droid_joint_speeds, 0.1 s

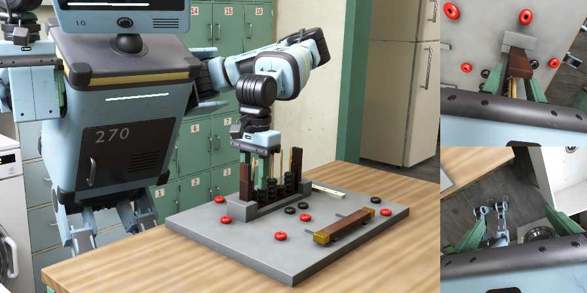R joints 31 127 31 127 138 -89 47, 315 -296 300, 0 0 -100, 0 -100 0, 110. L joints 143 34 -113 109 -74 75 -9, 473 144 103, 0 0 -100, -98 -20 0, 40. Torso joints 375. Base. Camera 1325 -510 476, -81 53 -26, 55 84 1

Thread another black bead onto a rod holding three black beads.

[0.02, 0.00, 0.01, -0.02, 0.02, -0.03, -0.01, 0.00, 0.44, 0.01, 0.13, -0.06, 0.44, 0.28, 0.44, 0.64, -0.010, 0.000, 0.000, 0.00]
